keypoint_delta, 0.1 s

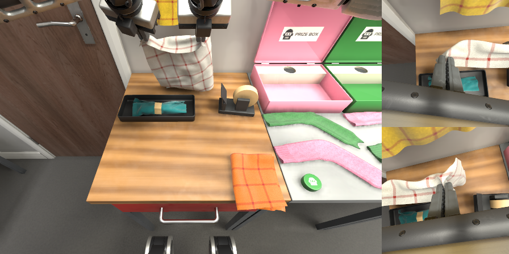R 27 213 483, 0 79 61, 100 0 1, 3. L -129 209 483, 0 79 62, 95 19 -24, 3. Base. Head 0 52. Camera 1249, 0 79 62, 100 0 0

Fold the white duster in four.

R500500500505500500496500500 L500500500504501498496500501 B500500500
